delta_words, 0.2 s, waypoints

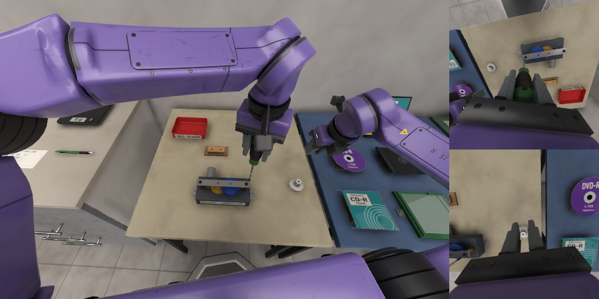R 280 418 327, -3 95 30, 100 1 7, 20. L 74 315 240, 0 100 0, -92 0 39, 35. Base. Head -8 52. Camera 575, 0 79 62, 100 0 0

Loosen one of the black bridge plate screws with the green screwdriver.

R right 4 down 1 near 3 cw 2 L right 0 ccw 1 close 10 B500500500
